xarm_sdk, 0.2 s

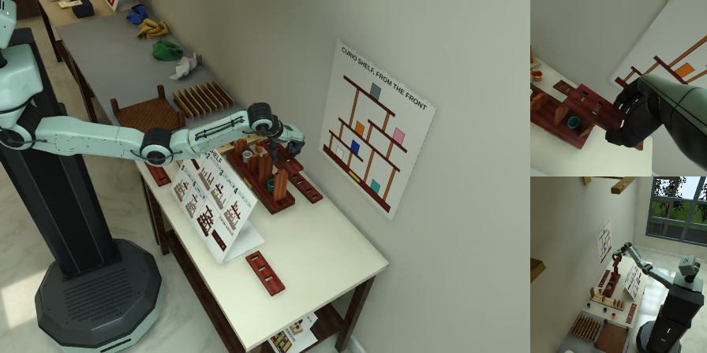R 350 769 1077, -1 -1 -100, -12 99 0, 49, tips 19 19 149, 30 87 150, 8 87 150, -14 51 67. Base. Camera 1300 180 2111, -61 33 -72, 45 89 4
arm.set_servo_cartesian([350.0, 768.8, 1077.2, -179.8, -0.9, -172.9])
arm.set_gripper_position(365)
arm.move_thumb(19.4, 18.5, 148.8)
arm.move_index(30.4, 87.1, 150.1)
arm.move_middle(7.5, 87.1, 149.5)
arm.move_ring(-13.6, 51.5, 67.3)
base.move(0.0, 0.0, 0.0)

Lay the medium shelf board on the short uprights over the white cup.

arm.set_servo_cartesian([350.2, 768.1, 1078.0, -179.8, -0.9, -172.9])
arm.set_gripper_position(258)
arm.move_thumb(22.1, 57.4, 138.9)
arm.move_index(28.5, 66.9, 145.1)
arm.move_middle(6.8, 70.4, 143.6)
arm.move_ring(-13.6, 50.6, 67.8)
base.move(-55.8, -0.5, 1.2)
